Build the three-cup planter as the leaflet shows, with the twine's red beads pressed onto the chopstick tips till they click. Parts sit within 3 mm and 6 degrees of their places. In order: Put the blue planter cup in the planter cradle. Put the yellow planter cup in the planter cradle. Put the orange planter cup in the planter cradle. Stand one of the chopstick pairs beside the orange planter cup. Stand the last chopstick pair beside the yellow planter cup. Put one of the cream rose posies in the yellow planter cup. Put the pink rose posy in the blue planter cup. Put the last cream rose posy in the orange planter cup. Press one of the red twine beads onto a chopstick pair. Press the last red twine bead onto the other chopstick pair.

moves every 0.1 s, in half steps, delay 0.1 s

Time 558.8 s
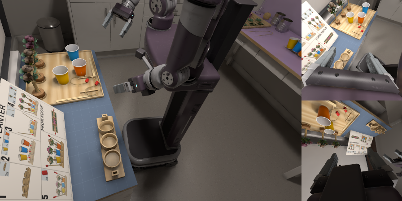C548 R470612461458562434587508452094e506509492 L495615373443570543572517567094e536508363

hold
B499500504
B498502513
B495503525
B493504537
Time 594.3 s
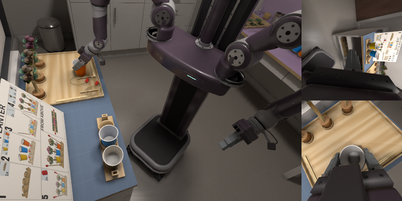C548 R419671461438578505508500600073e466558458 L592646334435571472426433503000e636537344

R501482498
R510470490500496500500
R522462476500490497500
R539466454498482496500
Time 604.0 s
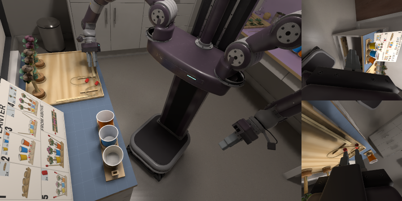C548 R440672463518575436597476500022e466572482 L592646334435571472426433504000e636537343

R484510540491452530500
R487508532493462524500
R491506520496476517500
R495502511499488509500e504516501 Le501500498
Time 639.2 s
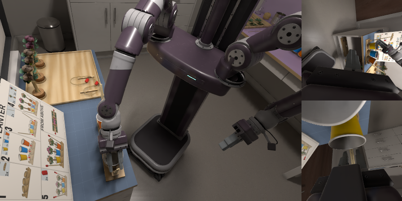C548 R495662313518581444595500532026e500565390 L592647334435571472426433503000e636537343

R499494504
R497488508
R493480517500500503500
R488470528501498506500
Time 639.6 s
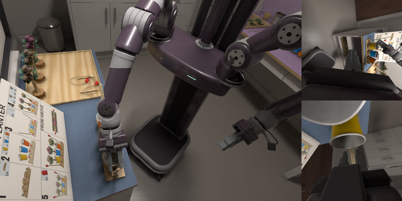C548 R494661314518581444595501532026e500564390 L592646333435571472426433503000e636537343

R475468543505494513500
R459472559509488526500
R442480572514482536500
R425486582517476546500
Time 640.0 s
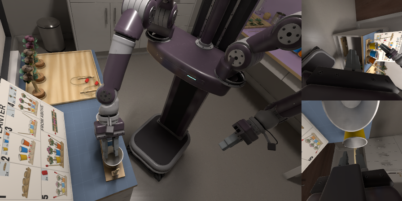C548 R487655324509585449592513538026e500555395 L592646334435571472426433503000e636537343

R416492585517474549515
R412498587518474547500
R412500587520476545515
R410500586520478545500
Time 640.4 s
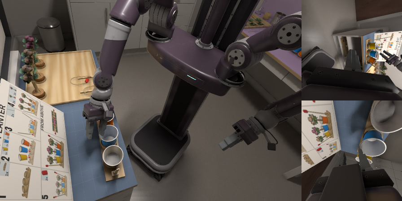C548 R469654342487590459573536557046e497547401 L592646334435571472426433503000e636537343

R410502586521478544500
R410506586520478541500
R412508587519480540500
R412510587521480539500
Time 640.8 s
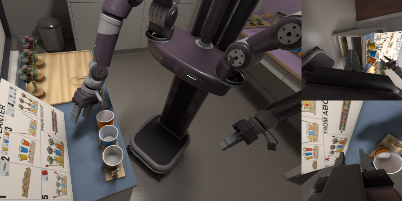C548 R449654360465588467549547574046e491544406 L592646333435571472426433503000e636537343

R413510586522480538500
R415512587521480537500
R416512585521480537500
R419514585524480536500
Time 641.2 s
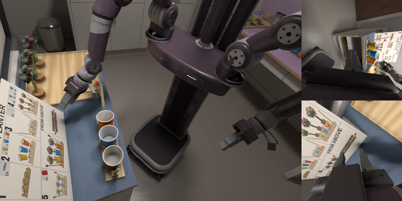C548 R430657378447580473523544587046e482547412 L592646334435571472426433503000e636537343

R418516586525480537500
R420516586525478537500
R424518584525474537500
R428520586527472538500
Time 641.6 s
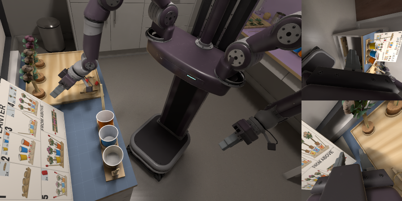C548 R412661396431568476496530595046e472555420 L592646334435571472426433503000e636537343

R435516579526472540500
R445512569524470539500
R462508551519474533500
R479504534513482524500
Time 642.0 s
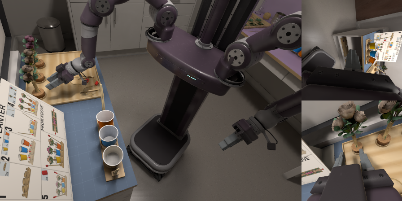C548 R398665411420552470469507595046e464567433 L592646334435571472426433503000e636537343

R493500517508490513500e503520519 Le501500498
R498498506
L502500501
hold
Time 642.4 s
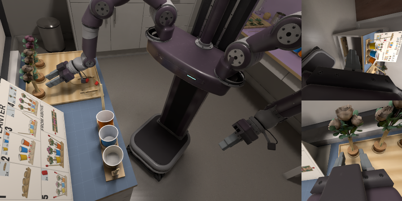C548 R397665415418547467463500593046e463572439 L592646334435571472426433503000e636537343

hold
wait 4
R501500498
hold
R502498501
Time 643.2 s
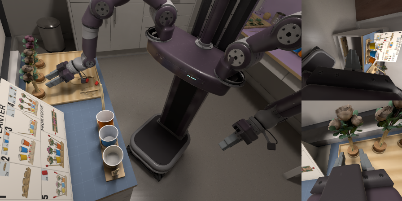C548 R397665414418547467463500593046e463572439 L592646334435571472426433503000e636537343

hold
R499498502
R494500498
R486502495
R474504492
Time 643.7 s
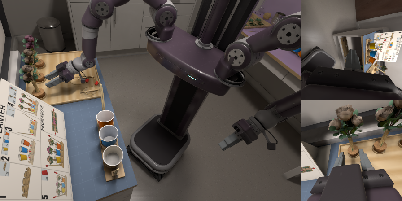C548 R396665414418547467463500593046e463573438 L592646334435571472426433503000e636537343

R465506488
R457506485
R457506485
R463504486
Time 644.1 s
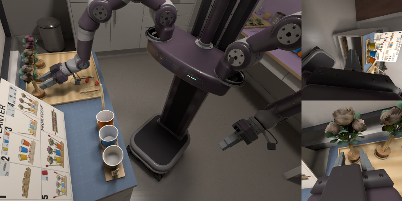C548 R388667411418547467463500593046e461576437 L592646334435571472426433503000e636537343

R474500489
R485498494
R493498500499502502500
R499498502
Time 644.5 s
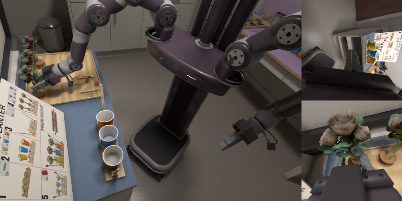C548 R381668409418547467463500593046e460579436 L592646334435571472426433503000e636537343

R500498500
hold
R502498501500500500462
hold
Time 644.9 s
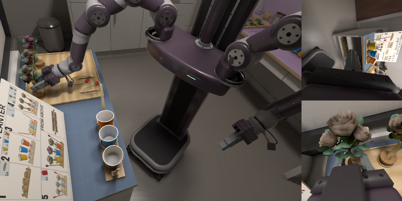C548 R381668408418547468464500593046e460580436 L592646334435571472426433503000e636537343

hold
hold
hold
hold
R500492503500500500490
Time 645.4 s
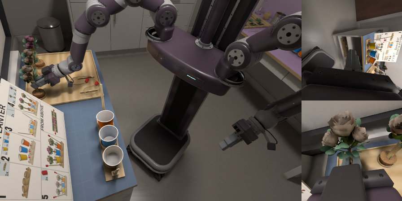C548 R381668408418547468464500593011e460580436 L592646334435571472426433503000e636537343

R502484501
R509472504
R517462507
R533458506500500500504
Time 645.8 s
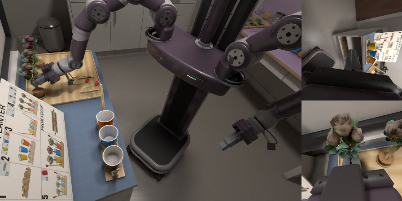C548 R383663409418547468464500593009e460576436 L592646334435571472426433503000e636537343

R546456500502500501500
R552450478
R554446455502500501500
R553446435
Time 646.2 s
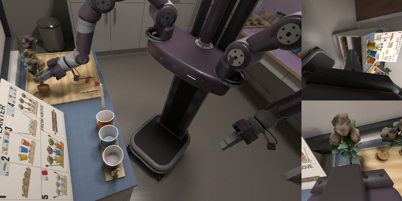C548 R393653406417547468464499593007e465565434 L592646334435571472426433503000e636537343

R555446421503500502500
R561448416503500502507
R567454418503500502500
R573462420503502502500
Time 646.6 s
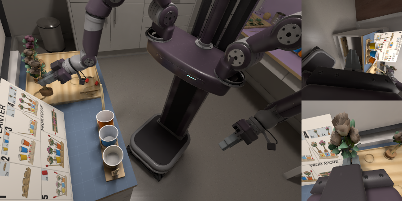C548 R406642389417547470464496593007e475553423 L592647334435571472426433503000e636537343

R579466421503502502500
R584472422504500501500
R587478424504500501500
R590480427
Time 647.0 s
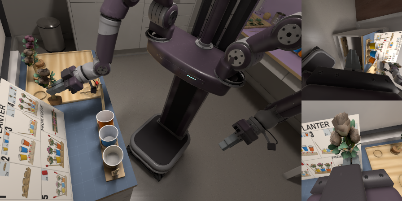C548 R424635372416546472465493594007e488546411 L592647334435571472426433503000e636537343

R593484431503500502500
R594490432504502501500
R596494433504502501500
R598496437504500501500
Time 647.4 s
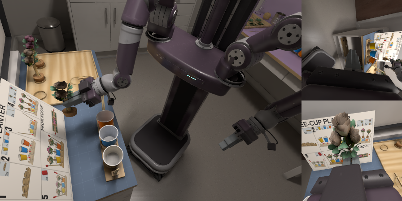C548 R444632357415546475467490594007e502544400 L592647334435571472426433503000e636537343

R598498440503500502500
R601502439504502501500
R602506442504502501500
R601508443504500501500
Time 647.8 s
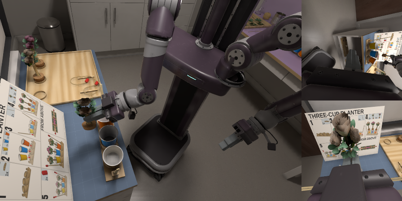C548 R466633343414546478468486594007e517546391 L592647334435571472426433503000e636537343

R601510446504500501500
R600512448504500501500
R594514449504500501500
R574514454504500501500
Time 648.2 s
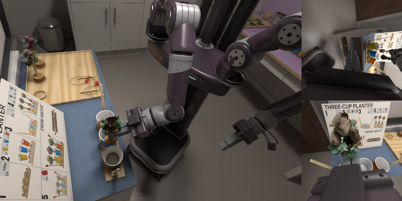C548 R488635331413546480469482593007e532553384 L592647334435571472426433503000e636537343

R543514459502500501500
R500514468502500501500
R469518478
R464526489
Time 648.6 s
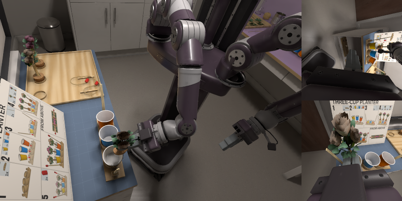C548 R494639322413546483470479593007e538562380 L592647334435571472426433503000e636537343

R471538499
R483546507
R490546510
R496536509
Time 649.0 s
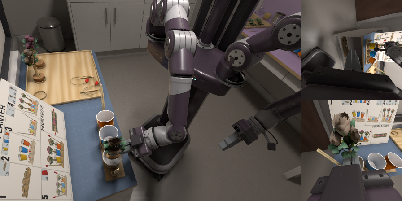C548 R489648322413546482470479593007e534570378 L592647334435571472426433503000e636537343

R500522507
R499510504
R499502504
hold
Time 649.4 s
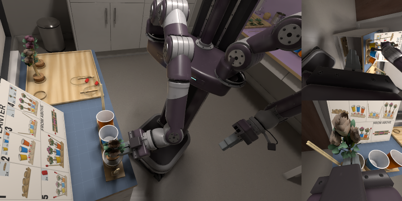C548 R489653323413546482470479593007e534574378 L592647334435571472426433503000e636537343

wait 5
R499498504
hold
hold
hold
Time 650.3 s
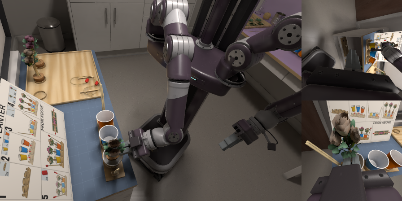C548 R489653323413546482470479593007e534574378 L592647334435571472426433503000e636537343

R498502503
R498508503
R498516506
R497522508
R496526509
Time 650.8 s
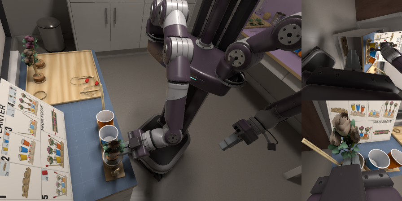C548 R488655324413546482470479593007e534576378 L592647334435571472426433503000e636537343

R496528509
R497522508
R498516506
R499510504
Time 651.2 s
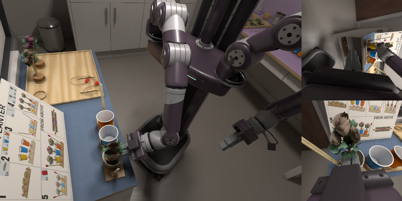C548 R488661325413546482470479593007e534581378 L592647334435571472426433503000e636537343

R499504504
hold
R500498503
hold
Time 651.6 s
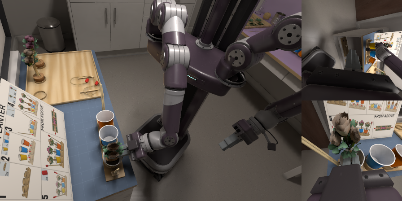C548 R488663325413546482470479593007e533582378 L592647334435571472426433503000e636537343

hold
R499498502500500500519
hold
hold
hold
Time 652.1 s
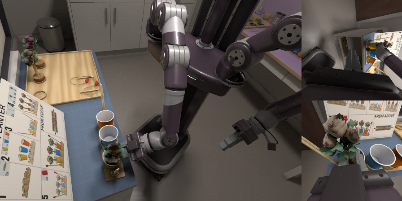C548 R487663325413546482470479593026e533583378 L592647334435571472426433503000e636537343

R502498504
R507494505
R514490505
R529482508
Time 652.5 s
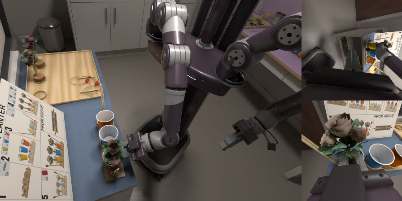C548 R489662325413546482470479593026e534582378 L592647334435571472426433503000e636537343

R542474513
R549458520
R548444526
R531430536498500499500
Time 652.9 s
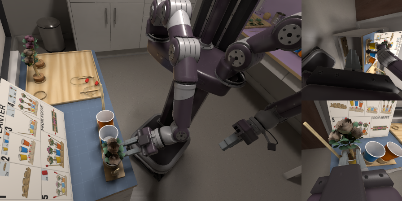C548 R498655328413546482469479593026e539576379 L592647333435571472426433503000e636537343

R512422550497500498500
R490424566
R473432577497502500500
R458444585497500500500
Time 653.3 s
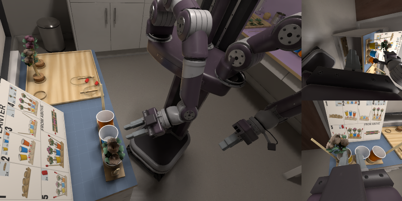C548 R499639340414546479468482593026e542556385 L592647334435571472426433503000e636537343

R449456591497500500511
R442468594497502500500
R436476595498502499511
R433484592498502499500
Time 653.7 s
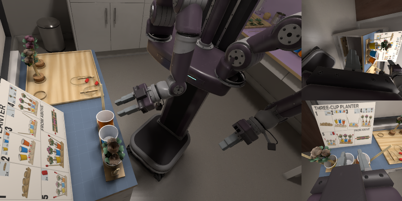C548 R488631360414546477467485593045e535541395 L592647334435571472426433503000e636537343

R430490593496502499500
R429494592
R427498593497500500500
R426502592
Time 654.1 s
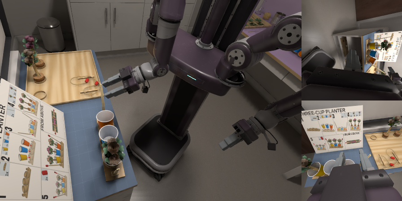C548 R473629379415546476467487593046e524535403 L592646334435570472426433503000e636537343

R426504592498500499500
R425506589497500498500
R425510589496500499500
R425512589
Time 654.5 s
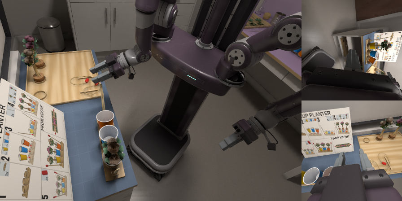C548 R456630398416547474466490593046e508534413 L592646334435570472426433503000e636537343

R425514589497500500500
R424516588496500499500
R423518590
R424520588498500499500
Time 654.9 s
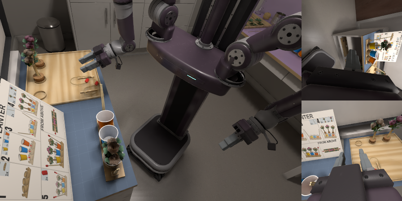C548 R440633417416547472465492593046e488538429 L592646334435571472426433503000e636537343

R423522585498500499500
R422524584498500499500
R423524583498500499500
R423526583497500498500
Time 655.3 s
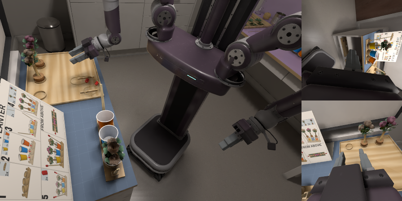C548 R422639434416547471464494593046e477543450 L592646334435571472426433503000e636537343

R422528580
R422532580498502499500
R422534577498502499500
R422536573498500499500
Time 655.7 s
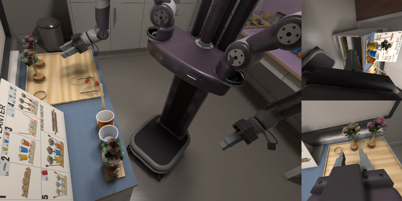C548 R405645451417546469464497593046e469551465 L592646334435571472426433503000e636537343

R422540570
R421546567500500497500
R423548561
R428550550498502499500
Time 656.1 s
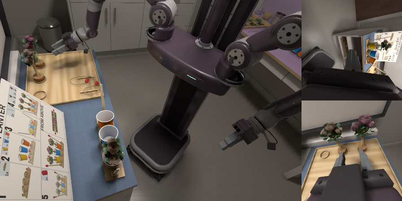C548 R387655465418547467462499593046e463564475 L592646334435571472426433503000e636537343

R438550540
R456538525
R472524515
R490510508500502500500e504524498 Le501500498
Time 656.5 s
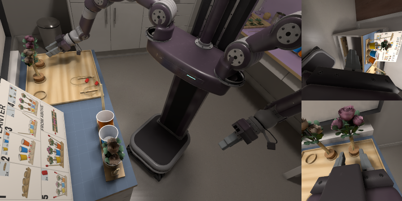C548 R374665472418547467463500593046e458579479 L592646334435571472426433504000e636537343

hold
hold
hold
R500500500
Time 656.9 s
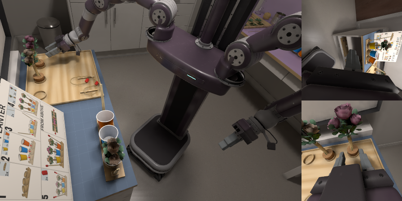C548 R374665473418547468463500593046e459582479 L592646334435571472426433503000e636537343

hold
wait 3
R501498498
R502498497
hold
